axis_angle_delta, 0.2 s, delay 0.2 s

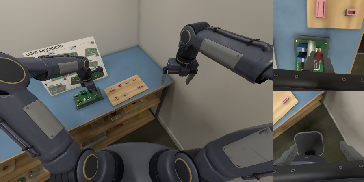R 403 -190 252, 0 0 -100, 0 -100 0, 110. L 479 275 78, 0 0 -100, -88 -48 0, 18. Camera 46 0 651, 60 0 -80, -1 -100 0

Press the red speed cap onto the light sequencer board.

right position: 0.0 0.0 0.0
left position: 0.0 0.0 -2.0; gripper: 0.0
